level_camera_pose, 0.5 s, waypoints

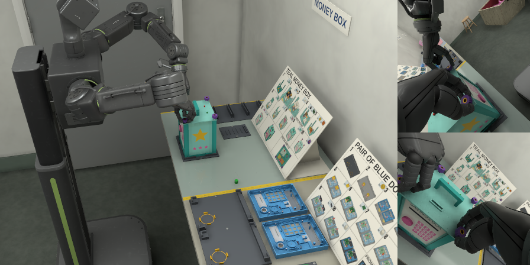R -70 905 1369, -1 100 0, 98 1 22, 13, tips 11 26 104, 20 52 105, 5 51 105, -8 33 49, -18 34 44. L -99 903 1505, 0 100 1, -12 -1 99, 13, tips 14 -26 105, 21 -51 105, 5 -52 105, -8 -34 49, -18 -33 45. Base. Camera 1092, -1 58 82, 100 2 0
R483726592499600500598501522013t500500500i500500500m500500500r500500500l500500500 L475726626500600501488499599013t500500500i500500500m500500500r500500500l500500500 B500500500

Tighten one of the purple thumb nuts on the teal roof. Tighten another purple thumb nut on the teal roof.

R483724592500600499598500521016t501499500i500503500m500502500r500500501 L475724626500600500490500600016t500502500i500498500m500499500r500500501l500500501
